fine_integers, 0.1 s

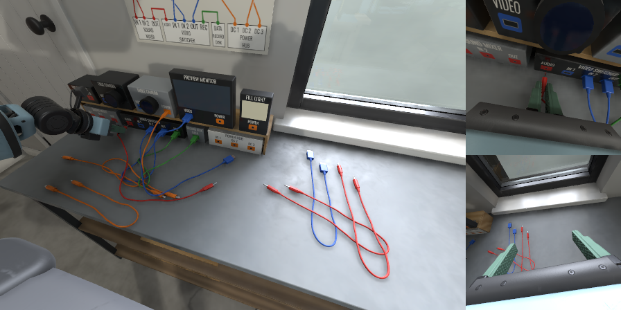R 505 -343 264, 69 11 -71, 15 -99 -1, 110. L 605 547 31, 70 0 -71, -1 -100 0, 9. Base. Head 17 46. Camera 231 24 430, 67 21 -72, 29 -96 0
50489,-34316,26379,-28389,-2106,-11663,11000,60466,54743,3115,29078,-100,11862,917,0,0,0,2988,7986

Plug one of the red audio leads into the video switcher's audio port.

50498,-34330,26367,-28389,-2104,-11661,11000,60974,54788,3216,29127,-69,11870,42,-3,-2,1,2985,7986
